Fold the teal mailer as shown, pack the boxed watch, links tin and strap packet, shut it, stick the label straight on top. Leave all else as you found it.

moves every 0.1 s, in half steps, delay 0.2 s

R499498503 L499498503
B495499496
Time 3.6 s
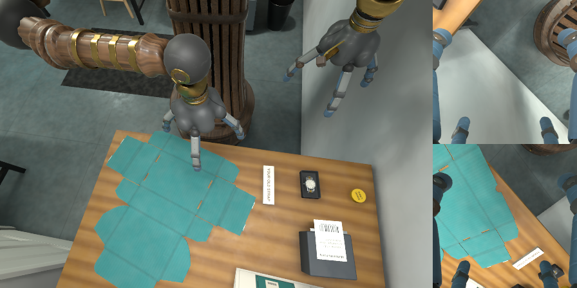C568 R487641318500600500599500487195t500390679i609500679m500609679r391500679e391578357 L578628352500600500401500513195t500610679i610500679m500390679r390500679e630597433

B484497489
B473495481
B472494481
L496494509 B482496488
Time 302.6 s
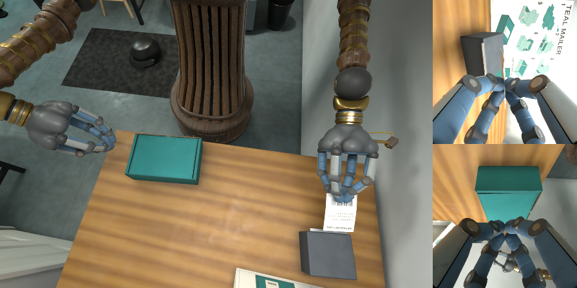C568 R419638310564577494561455565007t500487679i513500679m500514679r487500679e397597415 L576641271489541409567436463002t500511678i512500678m500489678r489500678e600594437

L494496506
R501500502 L470496520
R503500501 L443496533
L432494537i494499496r509500495e460524528
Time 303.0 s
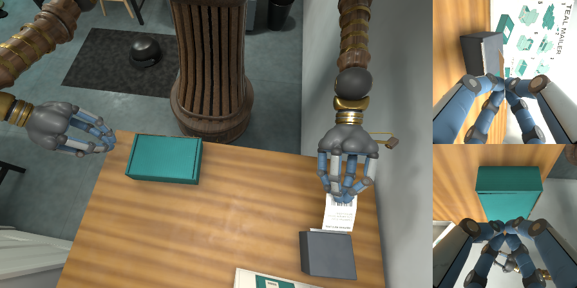C568 R419638309564577494561455565007t500487679i513500679m500514679r487500679e397597415 L576641271489541409567436463003t500511678i512500678m500489678r489500678e600594437

R500500500 L432494537t500494497i492499496m499507496r510500495e495502515
R502500499 L432496537i491500495m499508496r511500494e524486505
R503500498 L421498543i492500496m499507497e528484500
R503500498 L410498552500500500500i491500495m500508496e518490499
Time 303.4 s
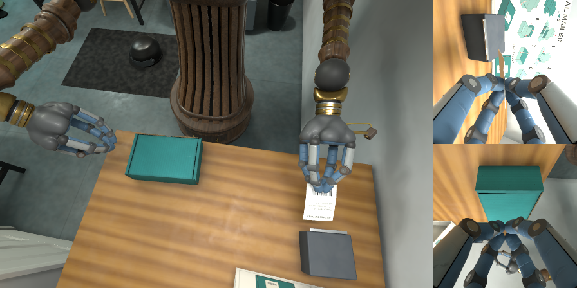C568 R419639309564577494561455565007t500487679i513500679m500514679r487500679e397597415 L562640278489541409567435463002t500511678i512500677m500489678r489500678e595598443

R504500500 L405494555i492500496m500507497e506496499
R504498500 L404494553500498500500i491500495m500508496e500500493
R503500498 L403496552t500493496i490500494m500508495r512500493e502498483
R504500495 L403496552e508494470
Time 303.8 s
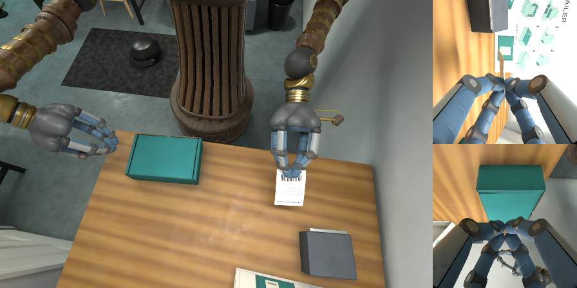C568 R421639308564577494561455565007t500487679i513500679m500514679r487500679e397597414 L544640288490541409567435464002t500511678i512500678m500489678r489500679e598596445

R505500497 L404496553m500508496e512490456
R505500497 L404496553m500508496e509490444
R505500497 L403496552e501492430
R505500497 L402496550e487498429
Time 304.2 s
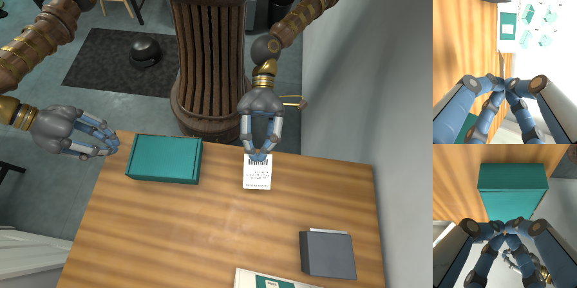C568 R422639307564577494561455565007t500487679i513500679m500514679r487500679e398596414 L523639300491540409567435464002t500511678i511500677m500489678r489500678e600595439

R504502500 L402496546e460516454
R504500500 L399496540t500496498i493500496m500504498r508500496e435534480
R504500500 L397496537e420542493
R503500498 L396496535e412542500
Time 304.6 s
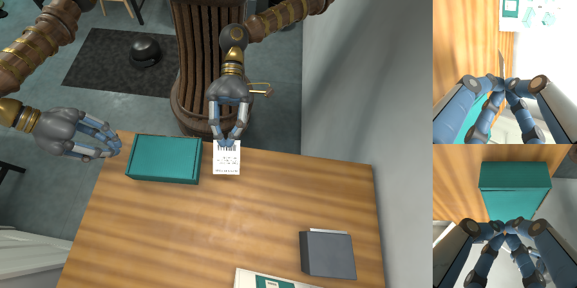C568 R423640306564577494561455565007t500487679i513500679m500514679r487500679e398596413 L502638310490540409567435464002t500511678i512500677m500489678r489500679e597595427

R505500497 L396496535e408540505
R505500497 L396496532m500508496e406538509
R506500499 L398498531e401534513
R506500499 L397498530e398528520
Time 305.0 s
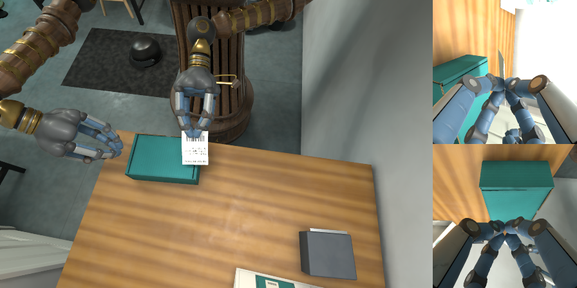C568 R424640305564577494561455565007t500487679i513500679m500514679r487500679e398596412 L479638317491541409567435464003t500511678i512500678m500489678r489500679e579604427

R504500500 L400508523m500507496e394524525
R504500500 L412522512
R504500500 L447542489t500495497i492500495m500508495r510500494e431510512
R506500499 L480550474t500494496i491500494m500509494r511500493e460504502
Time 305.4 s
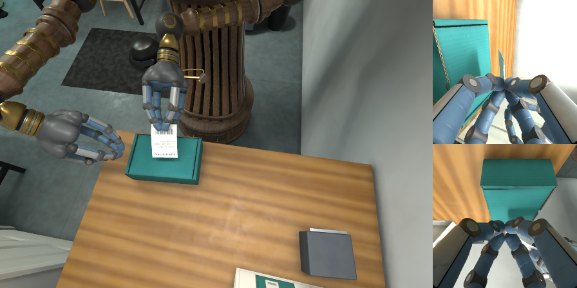C568 R425641304564577494561455565007t500487679i513500679m500514679r487500679e398595412 L456638323491541409567435464003t500511678i512500678m500489678r489500679e557610431

L501534481t500493496i490500494m500510494r512500493
hold
Lt500495497i492500495m500508495r510500494
L503498501t500496498i493500497m500506497r508500496
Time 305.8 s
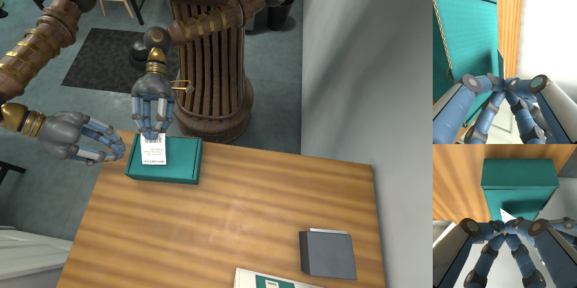C568 R426641304564576494561455565007t500487679i513500679m500514679r487500679e399595411 L448647319491541409567435464002t500511678i512500677m500489678r489500678e546612433

R505500501 L502502499
R531512498 L502510499
R560526495 L503520498500502500500i493500496
R581536492 L505524497m500507496
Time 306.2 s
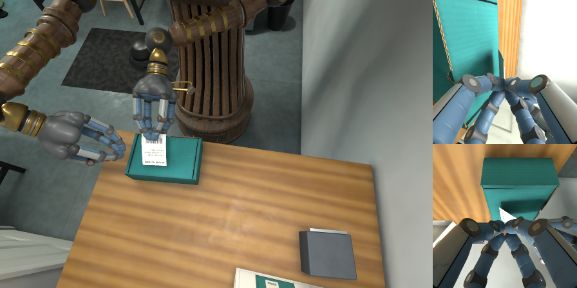C568 R427641304564576493561455565007t500487679i513500679m500514679r487500679e400595411 L448648319490541409567435464003t500511678i512500678m500489678r489500679e547612433

R587542491 L506524499500504500500
R573548495 L503524501
R550550499 L503522498500504500500
R523542500 L500512500
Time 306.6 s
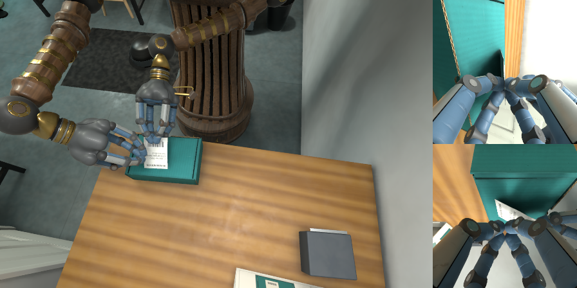C568 R442649302564577494561454565007t500487679i513500679m500514679r487500679e404596411 L449652318489541409566435463003t500511678i512500678m500489678r489500679e547612432

R507532500
R498528501
R499528503
R501524506t500496502 Lt500494497m499509496r510499495
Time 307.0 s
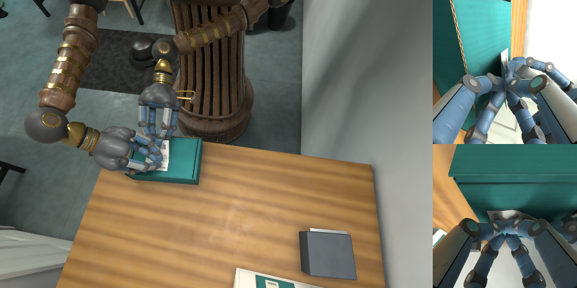C568 R448658301564576494561454565006t500488678i512501679m500514679r487500679e407596410 L449656318487541410566435462003t500511678i512500678m500489678r489500679e548611432

Rt500494503m501498499 Li491501495m499510495r511500494
Rt500492504i503495502 Lt500499500i500501500m499500500r502500499
Rt500491505i504494502 Lt500497498i495501497m499505497r506500496
Rt500489505i505494502 Lt500497498i496501498m499504497r505500497
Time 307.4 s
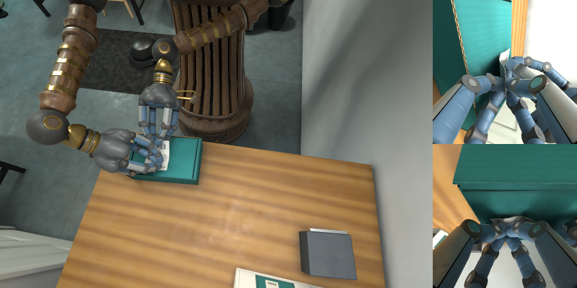C568 R448659300564576493561455565003t500492676i510504678m499515680r486502679e406595409 L449656318487541410566435462003t500511678i512499678m501489678r489500679e548611432

Rt500488506i506493503 Lt500499499i499501499m499502499r501500499
Rt500487506 Lt500504500i504501500m500497500r496500500
Rt500486507i507492503 Lt500506500i506501500m499495500r494500500
Rt500485507 Lt500509500i509501500m499490500r491500499
